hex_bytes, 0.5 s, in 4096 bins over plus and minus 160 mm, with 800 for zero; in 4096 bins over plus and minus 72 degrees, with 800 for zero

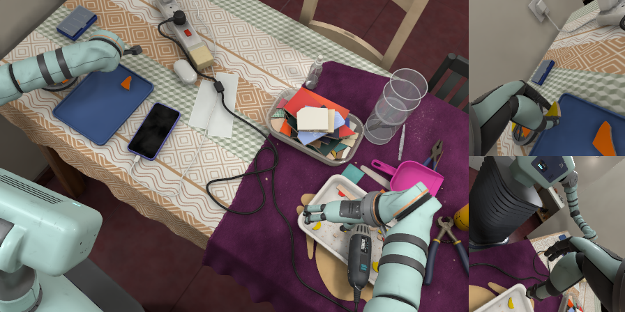R 250 984 333, -9 99 9, -97 -11 21, 61, tips 12 3 105, 18 76 105, 3 76 105. L -271 1111 789, 0 100 1, 59 1 -81, 6, tips 13 -26 105, 13 -54 105, 6 -37 58. Base. Camera 1155, 6 90 44, 100 -7 0

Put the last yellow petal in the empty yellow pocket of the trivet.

8028067FD8008008003CF80080080080080080080080080064E7627F4818864AEEFFF800800800800800800800800800800800800
